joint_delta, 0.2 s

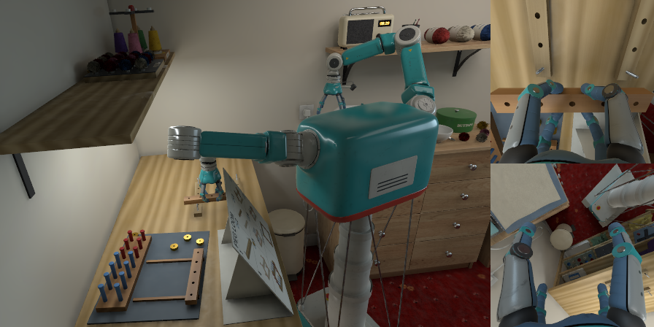R joints 136 57 -122 103 -47 70 140, 430 -198 310, 0 0 -100, 0 100 0, 126, tips 0 -73 123, 72 0 123, 0 72 123, -72 0 123. L joints 62 101 -81 123 -90 64 -24, 331 446 94, 0 0 -100, 48 -88 0, 41, tips 0 26 123, 27 0 122, 0 -29 122, -29 0 123. Torso joints 440. Base. Camera -775 791 792, 82 -37 -44, -43 -90 -5

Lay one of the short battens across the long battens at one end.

R501500500500500501500500 L534450473502478503529485t500477489i471500484m498531485r531500484 B500500500
